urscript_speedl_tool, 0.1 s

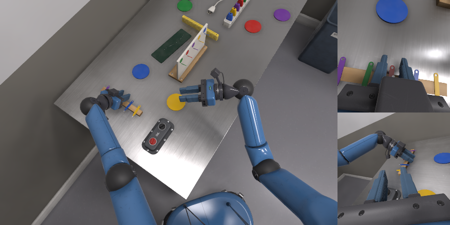R 22 748 368, -98 22 3, 7 20 98, 29. L -253 908 452, 39 72 57, 83 0 -55, 28. Base. Camera 934, -4 93 37, 100 4 0

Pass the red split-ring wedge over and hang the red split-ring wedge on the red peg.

speedl(in_tool([0.000, 0.000, 0.000, 0.00, 0.00, 0.00]), a=5) # right
rq_move(176) # right
speedl(in_tool([0.000, 0.000, 0.000, 0.00, 0.00, 0.00]), a=5) # left
rq_move(255) # left
set_base([0.000, 0.000, 0.00])
